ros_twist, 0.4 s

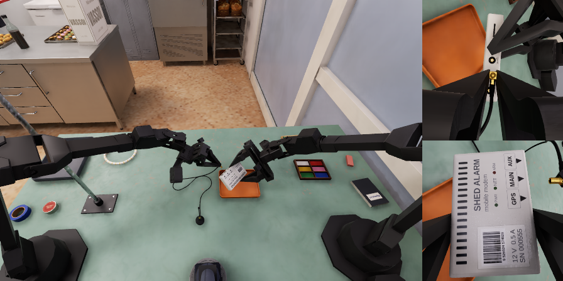R 300 -114 92, -4 78 -62, 51 55 66, 59. L 305 -45 132, -15 -81 -57, -46 -45 77, 5. Head -3 47. Camera -80 -4 668, 68 -3 -73, -5 -100 0

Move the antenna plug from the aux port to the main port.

right_twist: {linear: {x: 0.000, y: 0.000, z: 0.000}, angular: {x: 0.00, y: 0.00, z: 0.00}}
right_gripper: {position: 0.049}
left_twist: {linear: {x: -0.012, y: -0.019, z: -0.014}, angular: {x: 0.02, y: 0.00, z: 0.00}}
left_gripper: {position: 0.000}
head: {pan: 0.00, tilt: 0.00}
